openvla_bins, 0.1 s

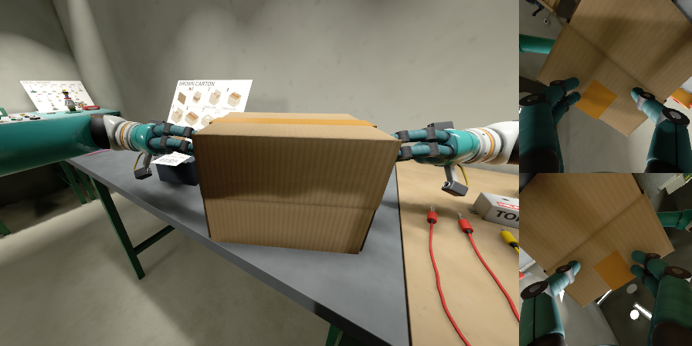R 206 -34 326, -99 8 7, -8 -13 -99, 73, tips 0 -46 145, 12 44 147, -12 45 146. L -103 -46 358, 97 18 -13, 11 14 98, 74, tips 0 46 146, 12 -45 146, -12 -45 146. Base. Head 12 27. Camera 260, 0 -89 -45

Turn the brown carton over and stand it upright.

126 128 128 128 128 128 149 128 128 128 128 128 128 128 128 128 131 129 128 128 128 128 150 128 128 128 128 128 128 128 128 128 128 128 128 128 128
